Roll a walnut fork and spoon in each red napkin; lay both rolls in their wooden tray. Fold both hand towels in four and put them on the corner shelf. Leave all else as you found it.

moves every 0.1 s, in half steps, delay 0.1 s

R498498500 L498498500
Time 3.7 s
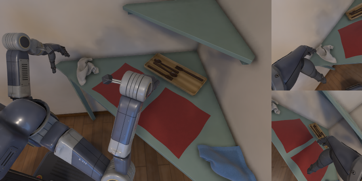C554 R498640341500600500531500595096t515488623i521606624m504606625r487607622l472604602e476648270 L395648399500600500469500405096t515512623i521394624m504394625r487393622l472396602e382648319

L498500500
R496500497e496500499 Le496500497
R496500497e492500497 Le495498495
Re490498496 L496500497e493496493
Re488496496 Le489496492
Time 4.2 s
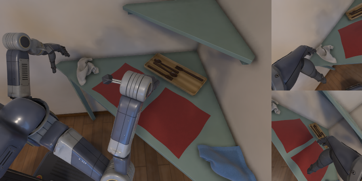C554 R498640341500600500531500595096t515488623i521606624m504606625r487607622l472604602e475647269 L395648399500600500469500405096t515512623i521394624m504394625r487393622l472396602e381648318

Re486494496 Le487494492
Re484494498 Le485492490
Re482494497 Le485490490
Re480492497 Le483490491
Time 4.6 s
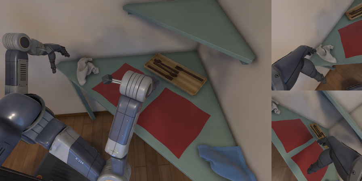C554 R498640341500600500531500595096t515488623i521606624m504606625r487607622l472604602e473646269 L395648399499600500469500405096t515512623i521394624m504394625r487393622l472396602e379646317

Re478492497 Le481488491
Re478490497 Le481488491
Re480492497 Le483488491
Re482492499 Le485488494
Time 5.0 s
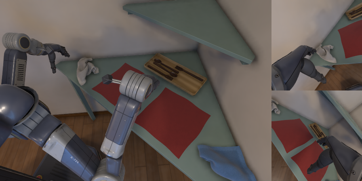C554 R498640341500600500531500595096t515488623i521606624m504606625r487607622l472604602e468644268 L395648399500600500469500405096t515512623i521394624m504394625r487393622l472396602e375643315

Re486492500 Le487490494
R498496500e488492500 L498498500e488492496
Re492494501 Le492494497
L498496498
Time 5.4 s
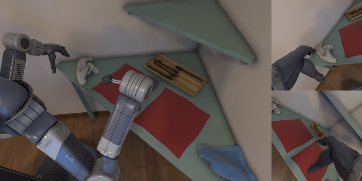C554 R498640341500600500531500595096t515488623i521606624m504606625r487607622l472604602e465642268 L395648399499600500469500405096t515512623i521394624m504394625r487393622l472396602e372641314

hold
hold
L498498500
hold
hold
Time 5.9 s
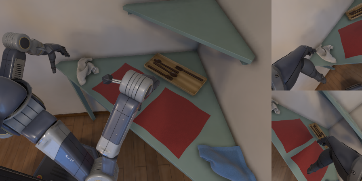C554 R498640341500600500531500595096t515488623i521606624m504606625r487607622l472604602e464642268 L395648399499600500469500405096t515512623i521394624m504394625r487393622l472396602e372641313

R469506515t500506501i500494501m500493500r500493500l500495503 L473504502t500494501i500506501m500507500r500507500l500505503
R440514531t500512501i500488501m500488500r500488500l500491505 L450508506t500489501i500512501m500512500r500512500l500509505
R429518539t500511501i500487501m500488500r500488500 L442510511t500489501i500513501m500512500r500512500
R429516539t500513500i500488500m500488500r500488500l501490504e492518515 L442512511t500487500i500512500m500512500r500512500l501510504
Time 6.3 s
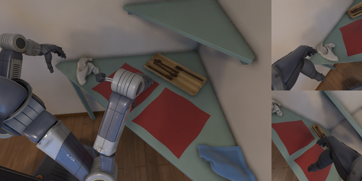C554 R490642345500600500531500595086t515496624i521596626m504598625r488598622l472598606e463644269 L389649400500600500469500405086t515504624i521404626m504402625r488402622l472402606e371642314

R431518538t500512500i500489500m500488500r500488500l501490503e492516515 L444512509t500488500i500511500m500512500r500512500l501510503
R432518536t500512500i500489500m500488500r500488500l501491502e493518519 L444512507t500488500i500511500m500512500r500512500l500509502
R431518538t500513500i500489500m500488500r500488500l500487501e496518524 L444510507t500487500i500511500m500512500r500512500l500513501
R431518538t500511500i500489500m500488500r500488500l500488500e500516526 L444510509t500489500i500512500m500512500r500512500l500512500
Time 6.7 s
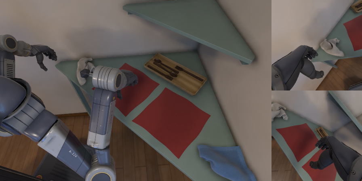C554 R475647354500600500531500595058t515510624i521583626m504583625r488583622l473586609e461648273 L377652402500600500469500405058t515490624i521417626m504417625r488416622l472414609e369645316

R431518538t500510500i500488500m500488500r500488500l500489500e502514529 L442512509t500490500i500512500m500512500r500512500l500511500
R431516538t500509500i500489500m500488500r500489500l500490500e503512533 L444512509t500491500i500511500m500511500r500511500l500510500
R431516538t500509500i500494500m500495500r500495500l500495500e504510537 L444510509t500491500i500506500m500505500r500505500l500505500
R431518538t500503500i500496500m500496500r500496500l500496500e506510541 L444510509t500497500i500504500m500504500r500504500l500505500
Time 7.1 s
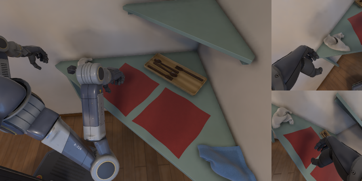C554 R460651363500600500531500595031t515522624i521569626m504569625r488569622l473572609e462651280 L365654404500600500469500405032t515478624i521431626m504431625r488431622l472428609e368648320

R431518538t500503500l500498500e507508546 L444512509t500497500l500502500
R431518538t500503499i500496499m500497499e508506550 L444512509t500498499i500503499
R431518538t500502500i500499500m500499500e508506554 L444510509t500493498i500504499m500503499
R431518538e505506559 L444510509t500498500i500499500m500501500
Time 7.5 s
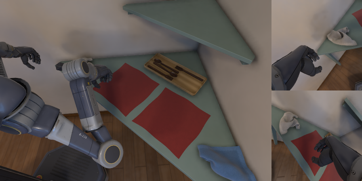C554 R446655371500600500531500595024t515527624i521565625m504566625r488567622l473569609e463653290 L353657407500600500469500405025t515474624i521435625m504433625r488433622l472431609e367650326

R431518538e502504563 L444510509t500500501
R436516534i500501500e499504561 L446510508m500499500
R460508520e498502538 L467506503i500499500
L488502500
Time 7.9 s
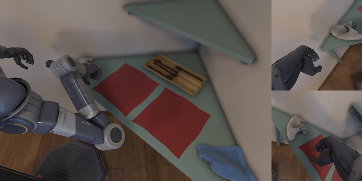C554 R432659379500600500531500595024t515527624i521566626m504566625r488567622l473569609e464654304 L342659409500600500469500405024t515472625i521433625m504434625r488433622l472431609e367651334

hold
hold
R498500500
hold
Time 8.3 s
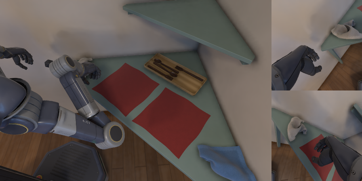C554 R432659379500600500531500595024t515527625i521566626m504566625r488567622l473569609e464654305 L342660409500600500469500405024t515472625i521433625m504434625r488433622l472431609e367651334

L496500499
hold
R498498498
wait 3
B502495496
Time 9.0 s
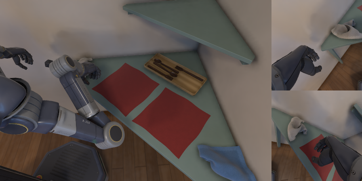C554 R432659380500600500531500595024t515527625i521566626m504566625r488567622l473569609e464654305 L341660409500600500469500405024t515472625i521433625m504434625r488433622l472431609e367651335

B506485488
B511473479
B515464472
B518455466
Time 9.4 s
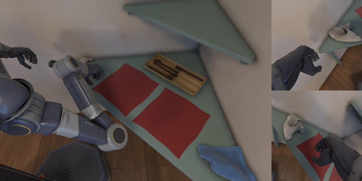C554 R439659377501600500534500594024t515527625i521566626m504566625r488567622l473569609e470654302 L350660410500600500466500406024t515472625i521433625m504434625r488433622l472431609e374651335

B520448461
B522444456
B523441454
B523439453
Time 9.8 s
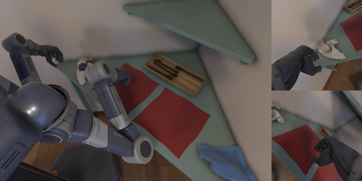C554 R468660370500600500543500590024t515527625i521566626m504566625r488567622l473569609e494654290 L383660411500600500457499410024t515472625i521433625m504434625r488433622l472431609e402651333

B522440454
B522444456
L496498499500500498500 B520448459
R494498501500500498500 L494500501 B518455464
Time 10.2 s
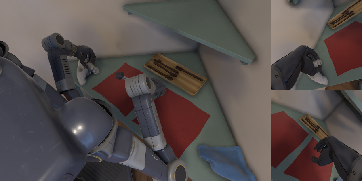C554 R506660354500600500556500583024t515527625i521566626m504566625r488567622l473569609e519654271 L427660406499600500444499417024t515472625i521433625m504434625r488433622l472431609e434651327

R494498501 B515463471
B511473479
B507483487
hold
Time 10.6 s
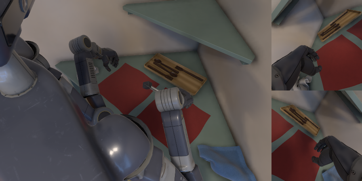C554 R533660338500600500564500577024t515527625i521566626m504566625r488567622l473569609e534654257 L460660399500600500436500423024t515472625i521433625m504434625r488433622l472431609e455651321

hold
hold
R498498500
hold
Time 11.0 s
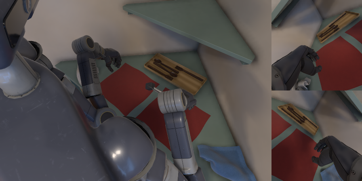C554 R534659337500600500565500576024t515527625i521566626m504566625r488567622l473569609e535654256 L461660399500600500435500424024t515472625i521433625m504434625r488433622l472431609e457651320

hold
hold
hold
hold
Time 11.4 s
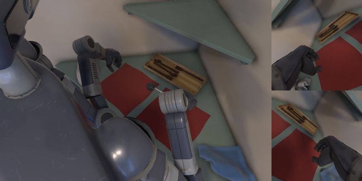C554 R534660337500600500565500576024t515527625i521566626m504566625r488567622l473569609e535654256 L462660398500600500435500424024t515472625i521433625m504434625r488433622l472431609e457651320

Rt500499500i500502500
Rt500491501i501511502m500507501r500495497l500499499
Rt500477502i501522502m501520502r501481485l503487495
Rt500467500i502533500m502531502r502472463l506473479
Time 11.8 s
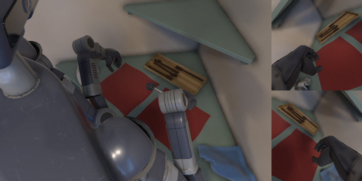C554 R534659337500600500565500576028t515525625i521569626m504567626r488566621l473569609e535654256 L462660398500600500435500424024t515472625i521433625m504434625r488433622l472431609e457651320

Rt500471498i502529497m502532499r502479454l507472462
Rt500481496m501522497r501493465l503484461
Rr500501480l501496472
Rr500502494l500500489
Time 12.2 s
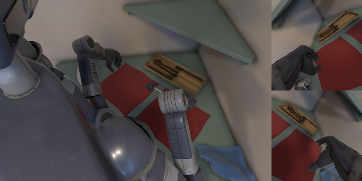C554 R534659337500600500565500576096t515492624i523604625m506602626r490539575l479538574e535654256 L462660398500600500435500424024t515472625i521433625m504434625r488433622l472431609e457651320

Rr500500495l500500498
Rl500500498
hold
hold
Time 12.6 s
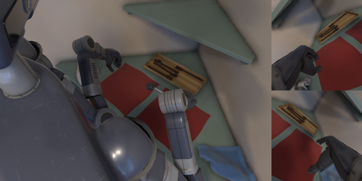C554 R534659337500600500565500576096t515488623i524605625m506606625r490540567l479538563e535654256 L462660398500600500435500424024t515472625i521433625m504434625r488433622l472431609e457651320

Rl501500498
hold
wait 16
R495502532t500512502i500494501m500493501
R494508562500502500500t500518502i500488501m500487501
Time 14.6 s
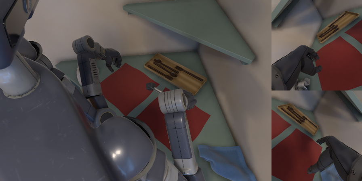C554 R534659337500600500565500576096t515488623i524605625m506606625r490540566l479539560e535654256 L462660398500600500435500424024t515472625i521433625m504434625r488433622l472431609e457651320

R492510574i500489500m500487500
R493508572t500512500m500489500
R491508567500502500500t500511500i500493499m500489500
R492510566t500513500i500488500m500488500
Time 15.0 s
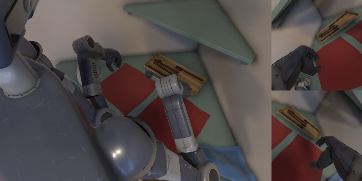C554 R533662353500600499566501575070t515507625i523592625m506591625r490540566l479539560e540652270 L462660399500600500435500424024t515472625i521433625m504434625r488433622l472431609e457651320

R494510566502502498500t500513500i500487500m501488500e510484552
R494510564502502498500t500510500i500488500m501488500e508484550
R494512562t500509500i500488500m500488500e504486549
R495512560502502500500t500509500i500488500m500488500
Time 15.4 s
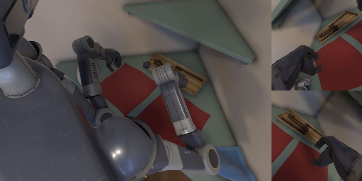C554 R532664368500600500567500574041t515521625i523577625m507576626r490540566l479539560e542648282 L462660398500600500435500424024t515472625i521433625m504434625r488433622l472431609e456651320

R495512558t500509500i500488500m500489500
R495512558500502500500t500504500i500495500m500494500
R493512556t500503500i500495500m500496500
R494512554502502498500t501505499m500497499
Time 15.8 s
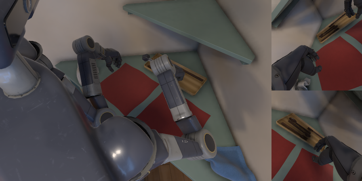C554 R531667381500600499568501573020t515530625i523565625m506564626r490540566l479539560e542646293 L462660398500600500435500424024t515472625i521433625m504434625r488433622l472431609e457651320

R496514554502502498500t500501500m500499500
R496514552
R496514550500502500500
R497514548t500499500e492482537
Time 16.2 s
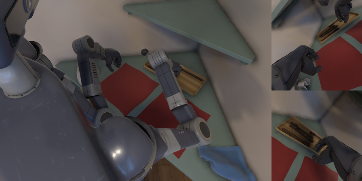C554 R531670391500600500569500573016t515532625i523563625m506563625r490540566l479539560e539644302 L462660399500600500435500424024t515472625i521433625m504434625r488433622l472431609e457651320

R497514546502502500500
R497514546
R495514544
R497514544500502498500
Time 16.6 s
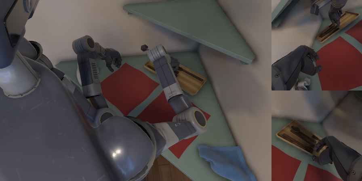C554 R530674403500600500570500572017t515531625i523563625m506563626r490540566l479539560e537640310 L462660399500600500435500424024t515472625i521433625m504434625r488433622l472431609e457651320

R497514542
R498516540
R498516538502500500500
R498518536
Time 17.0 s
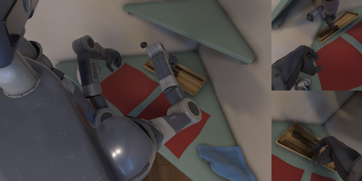C554 R530678413500600499570500571017t515531625i523563625m506563626r490540566l479539560e533638318 L462660399500600500435500424024t515472625i521433625m504434625r488433622l472431609e457651320

R499518534
R497518534
R497520532
R499520530
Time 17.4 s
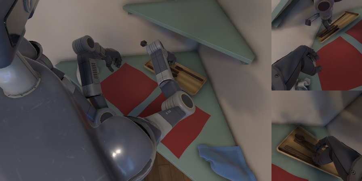C554 R530682420500600500570500571017t515531625i523563625m506563626r490540566l479539560e528635324 L462660399500600500435500424024t515472625i521433625m504434625r488433622l472431609e457651320

R499520530
R500518526
R500510514
hold
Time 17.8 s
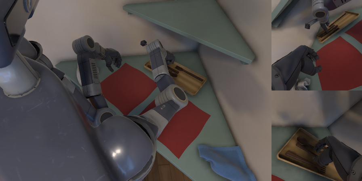C554 R530687427500600500570500571017t515531625i523563625m506563626r490540566l479539560e522633329 L462660399500600500435500424024t515472625i521433625m504434625r488433622l472431609e457651320

R498498498
hold
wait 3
R498498498
hold
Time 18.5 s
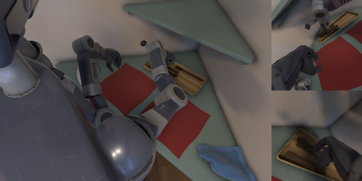C554 R530687427500600500570500571017t515531625i523563625m506563626r490540566l479539560e522633330 L462660399500600500435500424024t515472625i521433625m504434625r488433622l472431609e457651320

hold
R498500498
R500504498
R500508498
R500510498
R500510500
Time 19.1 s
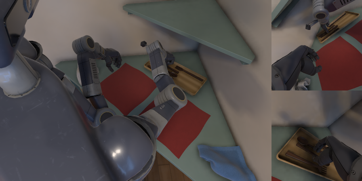C554 R530689427500600500570500571017t515531625i523563625m506563626r490540566l479539560e522633330 L462660399500600500435500424024t515472625i521433625m504434625r488433622l472431609e457651320

R500510500
R498510498
R500508498
R500508498
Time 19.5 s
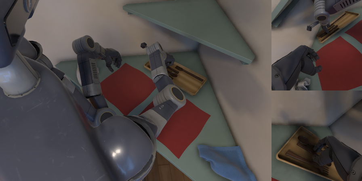C554 R530691428500600500570500571017t515531625i523563625m506563626r490540566l479539560e521634330 L462660399500600500435500424024t515472625i521433625m504434625r488433622l472431609e457651320

R498506498
R498506498
R498506498
R498506498
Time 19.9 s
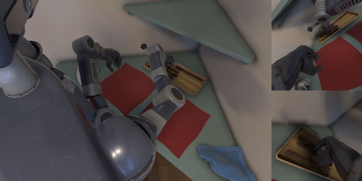C554 R530693428500600500570500571017t515531625i523563625m506562625r490540566l479539560e520634330 L462660399500600500435500424024t515472625i521433625m504434625r488433622l472431609e457651320

R500506498
R500498498
Rm500501500
hold
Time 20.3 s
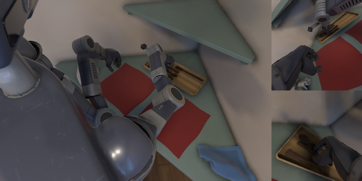C554 R530693428500600500570500571017t515531625i523563625m506563625r490540566l479539560e520634330 L462660399500600500435500424024t515472625i521433625m504434625r488433622l472431609e457651320

hold
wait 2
Rt500506500i500495500m500495500
hold
Rt500506500i500495500m500495500
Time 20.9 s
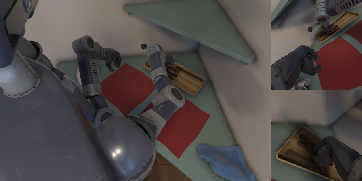C554 R530693428500600500570500571013t515532625i523561626m506561625r490540566l479539560e520634330 L462660399500600500435500424024t515472625i521433625m504434625r488433622l472431609e457651320

Rt500506500i500494500m500495500
Rt500501500i500499500m500494500
Rt500506498i500497499m500498499
Rt501512496i499496498m499496497r500501498l500501498
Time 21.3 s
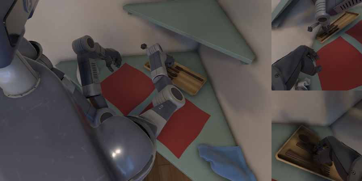C554 R530693428500600500570500571008t515534626i524558626m507557626r490540566l479539560e520634330 L462660399500600500435500424024t515472625i521433625m504434625r488433622l472431609e457651320

Rt502517494i499493497m499495496r500500497l501500497
R498500498l501500497
Ri498492497m500493497r500500497l501500497
Rr500500497
Rl500500498
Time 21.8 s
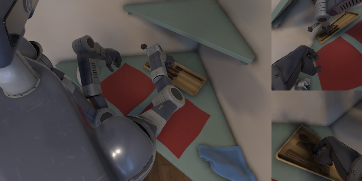C554 R530693428500600500570500571006t515537624i524557625m506558625r490540563l479539557e520634330 L462660399500600500435500424024t515472625i521433625m504434625r488433622l472431609e457651320

R500502498r500501497l500500498
hold
R498500498r500501497l500501498
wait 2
Rr500501498l500501498
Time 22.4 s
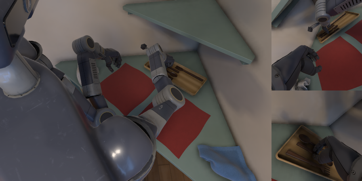C554 R530693428500600500570500571006t515537624i523557625m507558625r490541558l479540553e520634330 L462660399500600500435500424024t515472625i521433625m504434625r488433622l472431609e457651320

hold
hold
Rr499502499l500501499
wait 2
R498494498
R498490498
R498484498
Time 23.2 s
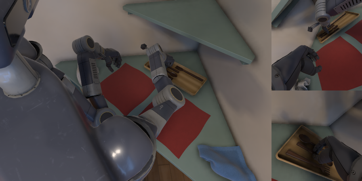C554 R530693427500600500570500571006t515537624i523557625m507558625r489543555l478542550e520634330 L462660399500600500435500424024t515472625i521433625m504434625r488433622l472431609e457651320

R497478495
R496470489
R494464485
R493464479
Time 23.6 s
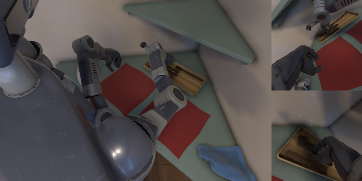C554 R530688427500600500570500571006t515537624i523557625m507558625r489543555l478542550e522634329 L462660399500600500435500424024t515472625i521433625m504434625r488433622l472431609e457651320

R492470470
R492482462
R493494456500498500500
R492500446498496502500
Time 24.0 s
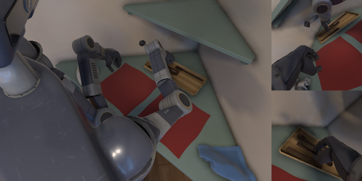C554 R528682421500600500570499571006t515537624i523557625m507558625r489543555l478542550e526636324 L462660399500600500435500424024t515472625i521433625m504434625r488433622l472431609e457651320

R494500434498496500500e528528450
R496500422500496500500e530532438
R497500415e525536431
R496500408498496500500e518538426
